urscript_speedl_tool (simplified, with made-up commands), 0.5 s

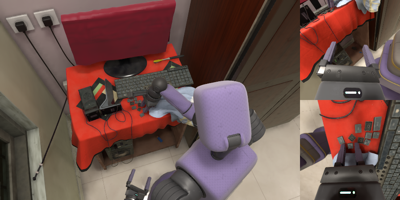R -9 1014 498, -35 93 -12, -34 0 94, 23. L -19 1068 203, 30 13 95, 85 42 -32, 68. Camera 1786, 2 88 47, 100 -2 0

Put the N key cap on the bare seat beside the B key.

right: speedl(in_tool([-0.003, 0.000, 0.011, 0.00, 0.00, 0.00]), a=5)
right: rq_move(211)
left: speedl(in_tool([0.000, 0.000, 0.000, 0.00, 0.00, 0.00]), a=5)
left: rq_move(0)
